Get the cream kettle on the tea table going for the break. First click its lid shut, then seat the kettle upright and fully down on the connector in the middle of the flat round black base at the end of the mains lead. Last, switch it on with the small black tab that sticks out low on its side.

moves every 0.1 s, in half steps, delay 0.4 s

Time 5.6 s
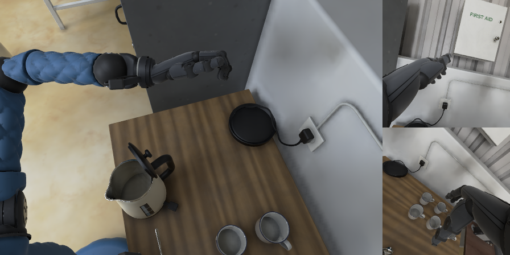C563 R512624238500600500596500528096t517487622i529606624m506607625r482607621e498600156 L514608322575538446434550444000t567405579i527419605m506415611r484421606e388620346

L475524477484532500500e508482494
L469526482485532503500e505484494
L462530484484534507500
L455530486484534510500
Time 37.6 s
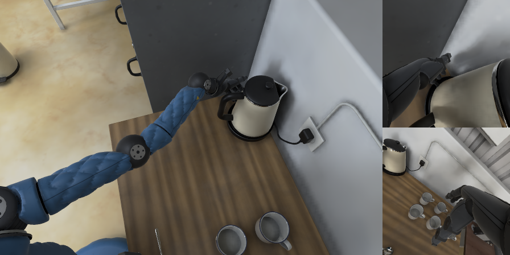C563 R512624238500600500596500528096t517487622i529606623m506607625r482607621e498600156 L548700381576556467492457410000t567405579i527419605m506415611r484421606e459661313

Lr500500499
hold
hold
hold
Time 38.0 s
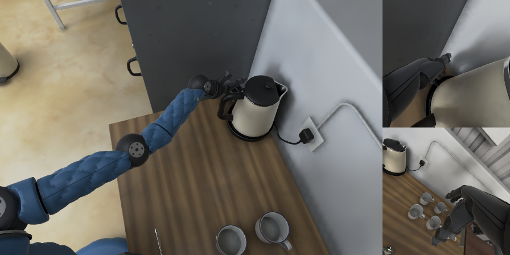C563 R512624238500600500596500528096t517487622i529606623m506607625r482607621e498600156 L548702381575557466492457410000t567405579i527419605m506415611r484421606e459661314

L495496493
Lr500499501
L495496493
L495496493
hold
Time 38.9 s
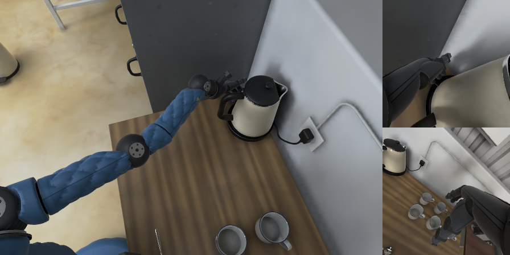C563 R512624238500600500596500528096t517487622i529606623m506607625r482607621e498600156 L548702380575557466492457410000t567405579i527419605m506415611r484421606e459661313

L477416502e512468486
L470414498
L464408496
L461408491
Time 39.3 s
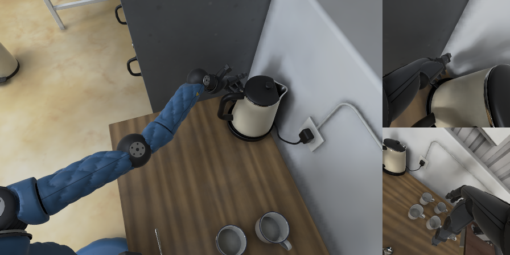C563 R512624238500600500596500528096t517487622i529606623m506607625r482607621e498600156 L546692382575556466492457410000t567405579i527419605m506415611r484421606e462657311

L461408491
L464408491
L465414492
L477446494
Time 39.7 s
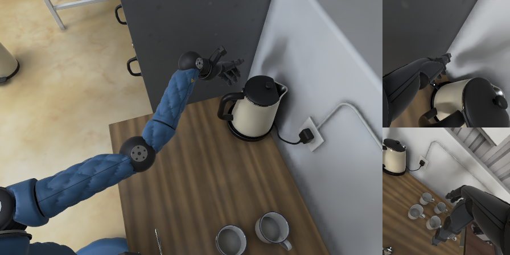C563 R512624238500600500596500528096t517487622i529606623m506607625r482607621e498600156 L538671381575556466492457410000t567405579i527419605m506415611r484421606e466651306

hold
hold
L500496497
hold
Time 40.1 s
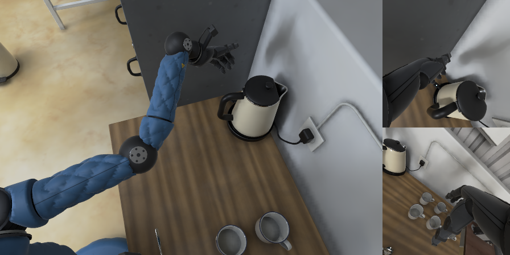C563 R512624238500600500596500528096t517487622i529606623m506607625r482607621e498600156 L532657380575557466492457410000t567405579i527419605m506415611r484421606e467644304

hold
hold
L498496499
hold
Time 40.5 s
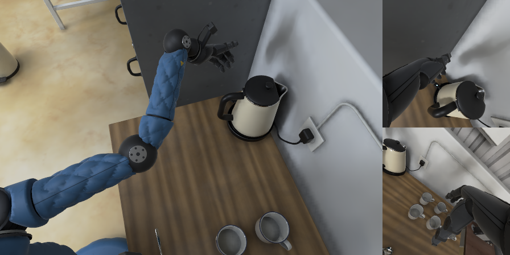C563 R512624238500600500596500528096t517487622i529606623m506607625r482607621e498600156 L533657380575556466492457410000t567405579i527419605m506415611r484421606e467644304

hold
hold
hold
hold
hold
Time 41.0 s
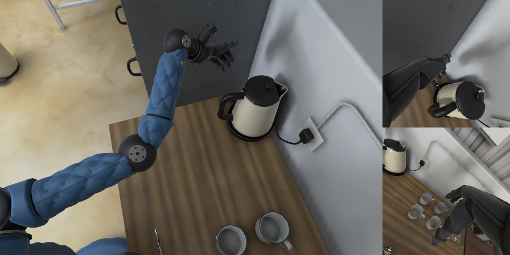C563 R512624238500600500596500528096t517487622i529606623m506607625r482607621e498600156 L533657380575556466492457410000t567405579i527419605m506415611r484421606e467644304

hold
hold
hold
hold
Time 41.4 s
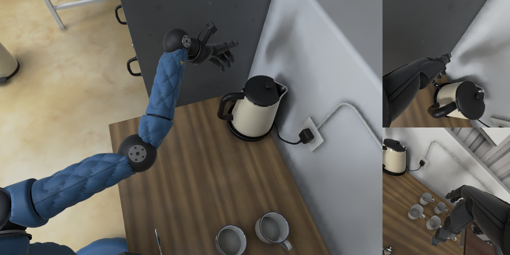C563 R512624238500600500596500528096t517487622i529606623m506607625r482607621e498600156 L533657380575556466492457410000t567405579i527419605m506415611r484421606e467644304

hold
hold
hold
hold
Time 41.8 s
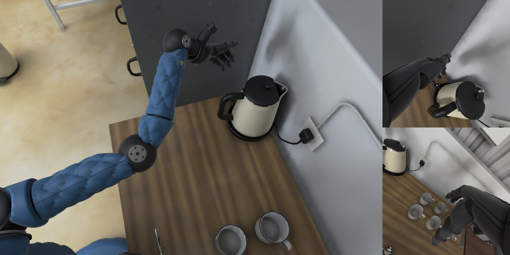C563 R512624238500600500596500528096t517487622i529606623m506607625r482607621e498600156 L533657380575556466492457410000t567405579i527419605m506415611r484421606e467644304

done
